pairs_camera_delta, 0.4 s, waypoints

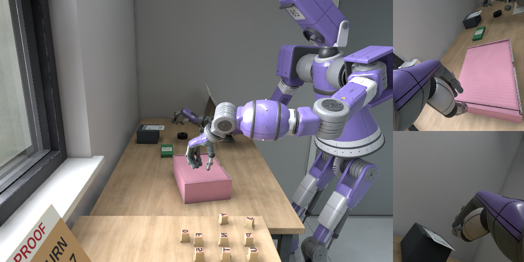R -121 -52 1592, -83 35 44, -43 -89 -11, 0, tips 15 43 123, 21 55 125, 4 50 125, -13 51 122. L 24 115 1015, 4 93 37, 74 22 -63, 22, tips 15 -29 125, 21 -66 125, 4 -65 125, -12 -66 121. Base. Camera 569, 2 -95 -31

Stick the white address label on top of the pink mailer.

R: position x=-9 y=+13 z=+4 rotation rx=+0.6 ry=+2.5 rz=+1.7 grip=+9 thumb thumb_x=+0 thumb_y=-13 thumb_z=+1 index index_x=+0 index_y=+10 index_z=+0 middle middle_x=+0 middle_y=+12 middle_z=+0 ring ring_x=+0 ring_y=+13 ring_z=+1 | L: position x=+0 y=+0 z=+0 grip=-1 thumb thumb_x=+0 thumb_y=+0 thumb_z=+0 index index_x=+0 index_y=+0 index_z=-1 middle middle_x=+0 middle_y=+0 middle_z=+0 ring ring_x=+0 ring_y=-1 ring_z=+0 | base forward=+0 left=+0 turn_left=+0.0
